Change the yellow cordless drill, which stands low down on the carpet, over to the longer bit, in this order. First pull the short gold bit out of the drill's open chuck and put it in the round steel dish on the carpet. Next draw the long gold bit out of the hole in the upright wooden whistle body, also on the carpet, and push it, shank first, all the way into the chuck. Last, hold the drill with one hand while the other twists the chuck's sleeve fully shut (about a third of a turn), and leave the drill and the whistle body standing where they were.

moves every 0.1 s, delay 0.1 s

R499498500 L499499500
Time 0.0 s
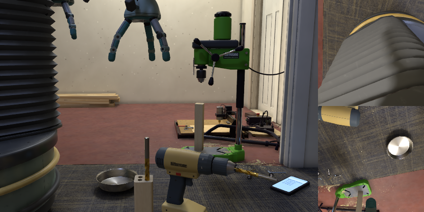C509 R491502441500600500429500570142t500418647i571541647m429541647e482427373 L422484489500600500571500430142t500582647i571459647m429459647e392417551

R499501500 L499502500
R499507500e500510501 L499508500e500510500
R499514500e500517501 L499514500e500516500
R499518500e500521501 L499517500e500520500
R499513500e500516501 L499513500e500515500
hold
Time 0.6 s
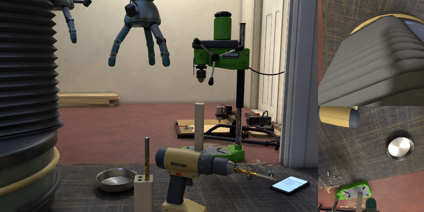C509 R491506441500600500429500570142t500418647i571541647m429541647e482431373 L422488489500600500571500430142t500582647i571459647m429459647e392421551

hold
hold
hold
R502504499500504500500t500508500i493496500m507496500
R506511498500508500500t500512500i490494500m510494500
R512522496500517500500t500511500i491495500m509495500
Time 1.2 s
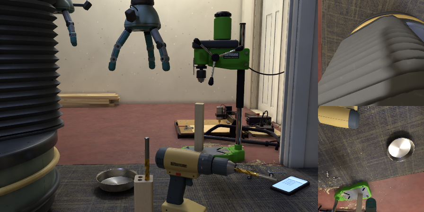C509 R491509441500600500429500571142t500420647i569540647m431540647e482433373 L422490489500600500571500430142t500582647i571459647m429459647e392423551

R517533494500524499500t500507502i490494503m510494503
R522543493500532499500t500497500i499499500m501499500
R526550491500537499500t500498499i500500499m500500499
R529554491500540499500t500500498
R529555490500542499500t500508501i491495501m509495501
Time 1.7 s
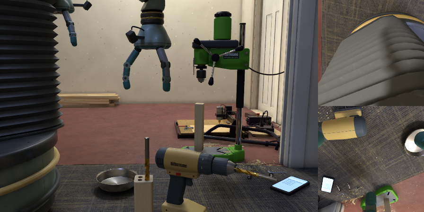C509 R499525439500600500462500593122t500429647i559534647m441534647e481441376 L422490489500600500571500430142t500582647i571459647m429459647e392423551

R529555490500542499500t500523501i472484500m528484500
R529555490500541499500t500499500i502501500m498501500
R527552491500539499500i510506498m490506498
R524547491500535499500t500488498
R519535493500527499500t500496499
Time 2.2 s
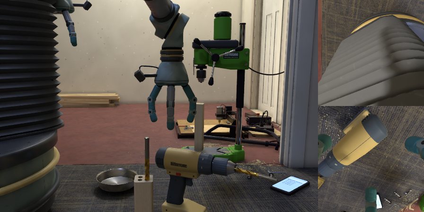C509 R510545435500600500514500599108t500435648i553530648m447530648e479451383 L422490489500600500571500430142t500582647i571459647m429459647e392423551

R513524495500519499500
R507513497
R503505499500505499500
hold
hold
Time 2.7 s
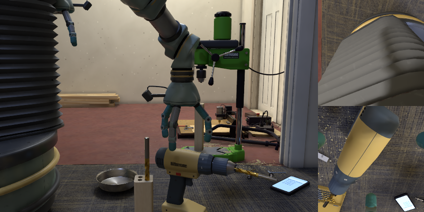C509 R516556433500600500540500592121t500431647i559534646m441534646e477458389 L422490489500600500571500430142t500582647i571459647m429459647e392423551

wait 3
R499497500
hold
R498497500
hold
hold
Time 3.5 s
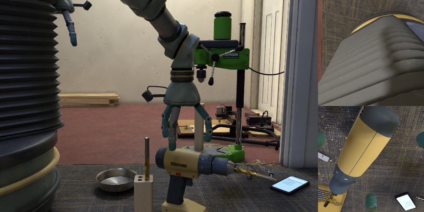C509 R516556434500600500540500592121t500431647i559534646m441534646e477458389 L422490489500600500571500430142t500582647i571459647m429459647e392423551

hold
R501502499
R502508498
R503519498500501500500
R504528498500502500500
R504534498
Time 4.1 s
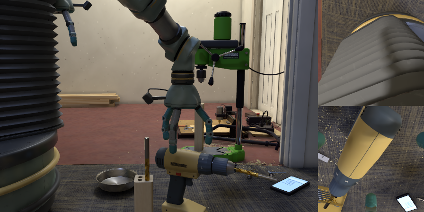C509 R517558433500600500540500592121t500431647i559534646m441534646e476459391 L422490489500600500571500430142t500582647i571459647m429459647e392423551

R504535497
R502531498500501500500
R501525499
R500518500
R499512500
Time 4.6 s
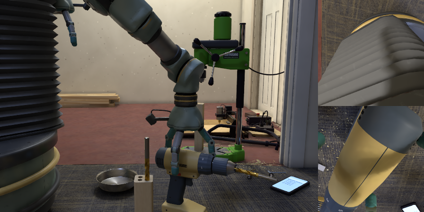C509 R518572432499600500542500591121t500431647i559534646m441534646e473468403 L422490489500600500571500430142t500582647i571459647m429459647e392423551

R499506500500500499500
hold
hold
R499498499
hold
hold
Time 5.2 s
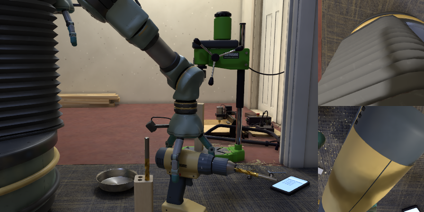C509 R518576432500600500542500591121t500431647i559534646m441534646e471470407 L422490489500600500571500430142t500582647i571459647m429459647e392423551

Rt500522501i483490501m517490501
Rt500533501i478488501m522488501
Rt500526502i479488500m521488500
Rt500527498i482489499m518489499
Rt500526496i487492499m513492499
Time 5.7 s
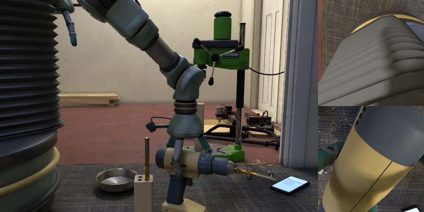C509 R518576432500600500542500591069t500461649i538522647m462522647e471470407 L422490489500600500571500430142t500582647i571459647m429459647e392423551

Rt500528493
Rt500529490i489492499m508494499
Ri489489498m510491498
Rt500525491i489487499m509489499
Ri490486498
Rm508489499
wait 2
R500495503
R500492503
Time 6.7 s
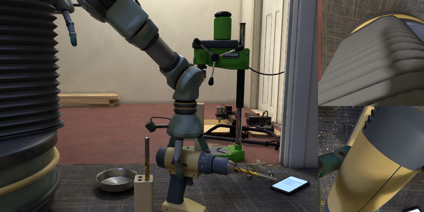C509 R518576431500600499542501591057t500469649i532524647m469522648e471470407 L422490489500600500571500430142t500582647i571459647m429459647e392423551

R500486502
R499480503501501499500
R496475503501505499500
R491475503500509499500
R483476507500515500500
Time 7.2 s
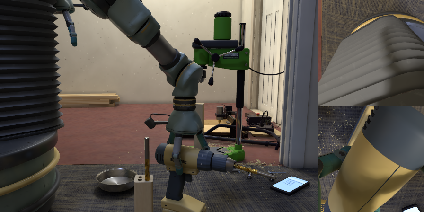C509 R517573432500600500543500590057t500469649i532524647m469523648e472468402 L422490489500600500571500430142t500582647i571459647m429459647e392423551

R477482510500520500500
R472487511500525500500e502496484
R470492513500526500500e500500489
R471496512499525500500e499504495
R475499510499522499500e498505498
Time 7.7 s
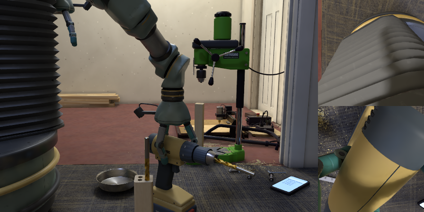C509 R508568436499600501566500575057t500469649i532524647m469523648e473465393 L422490489500600500571500430142t500582647i571459647m429459647e392423551

R482502507499516499500e497506502
R488504505500511499500e497507505
R494504503e498507507
R497502501e499505507
Re499504507
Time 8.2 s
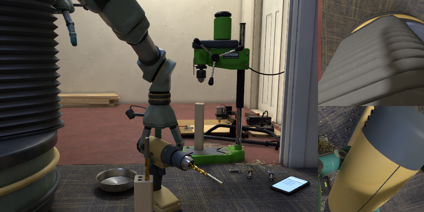C509 R501572439500600500581500558057t500469649i532524647m469523648e471468393 L422490489500600500571500430142t500582647i571459647m429459647e392423551

R499496500
hold
hold
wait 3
R500494500498500499500
R500496500
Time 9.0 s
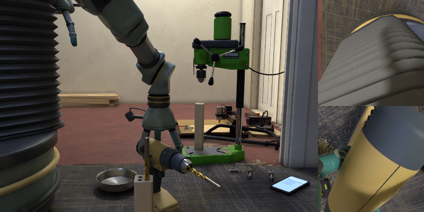C509 R501572439500600501581500558057t500469649i532524647m469523648e470468393 L422490489500600500571500430142t500582647i571459647m429459647e392423551

R500499499498501499500
R500501499498501499500
R500501498498501498500
R500501499
R499501500498500499500
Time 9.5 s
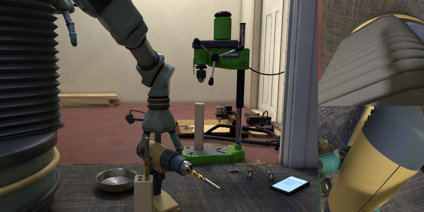C509 R501575438501600499582500557057t500469649i532524647m469523648e470470395 L422490489500600500571500430142t500582647i571459647m429459647e392423551

R499502500
R500502500
R499503500
R499494500
hold
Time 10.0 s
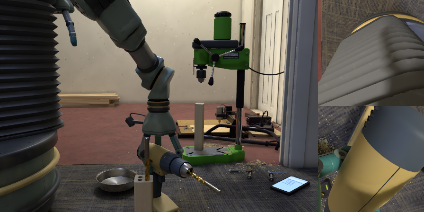C509 R501576438501600498582501557056t500469649i532523647m469522648e469470397 L422490489500600500571500430142t500582647i571459647m429459647e392423551

hold
hold
hold
R500494500
Rt500505498i508504500m490506500
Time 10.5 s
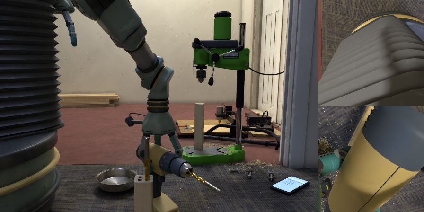C509 R501576438501600498582501558056t500469649i532523647m469523648e469470396 L422490489500600500571500430142t500582647i571459647m429459647e392423551

Rt500472500i521512500m479512500
Rt500468500i522512500m478512500
Rt500468499i522511498m478511498
R498504499501500500500t500471494i515506498m486505498
Rt500489497i506500499m494500499
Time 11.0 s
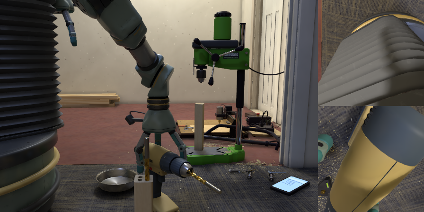C509 R501575438501600498582500558121t500432648i558537647m442537647e470470396 L422490489500600500571500430142t500582647i571459647m429459647e392423551

Rt500499498i500497500m499497499
R499499500500500500500t500507501
hold
Ri499499500m500499500
Rt500501500
Ri500499500
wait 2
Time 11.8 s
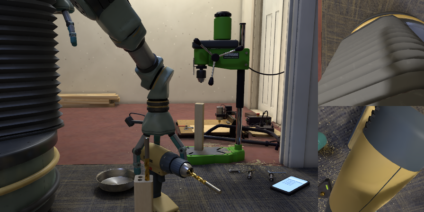C509 R501576438501600498582500558119t500433646i558534646m442534647e469470396 L422490489500600500571500430142t500582647i571459647m429459647e392423551

R500498501
R501497501
R502494501
R502491501
R502485501
R501478502
R500469501
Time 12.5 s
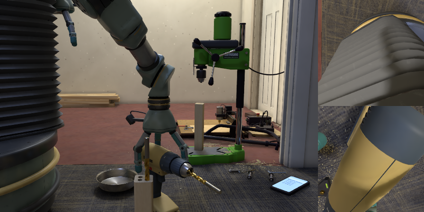C509 R502574439501600498582500557119t500433646i558534646m442534647e470469395 L422490489500600500571500430142t500582647i571459647m429459647e392423551

R499463500
R498458499
R498458498
R498464498
R497472499
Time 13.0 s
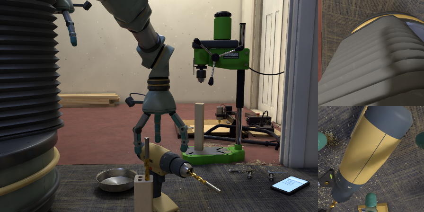C509 R501558438501600498582500558119t500433646i558534646m442534647e475460386 L422490489500600500571500430142t500582647i571459647m429459647e392423551

R498483499
hold
hold
hold
R499498500
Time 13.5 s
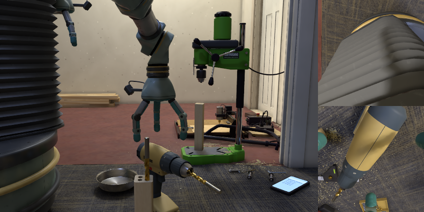C509 R501553438501600498582500558119t500433646i558534646m442534647e476458384 L422490489500600500571500430142t500582647i571459647m429459647e392423551

hold
R501498496t500508500i492495500m507496500
R504498490502500498500t500512500i489494500m511494500
R509499476505499495500i489494500m510494500
R516499460510499492500t500506500i489494500m510494500
R522500444513499488500t500504500i489494500m511494500
R527500434516499486500t500504500i489494500m511494500
